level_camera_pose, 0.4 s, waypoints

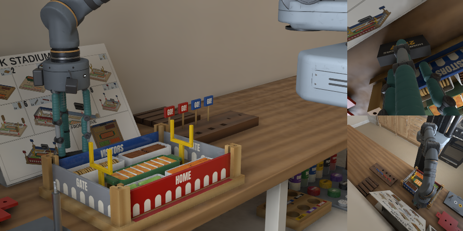R -236 381 1117, 1 100 0, 50 0 87, 48. Base. Camera 456, 0 27 96, 100 0 0
R441595529501600500550500587048 B500500500

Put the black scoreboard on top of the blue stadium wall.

R441602529501600500550500587048
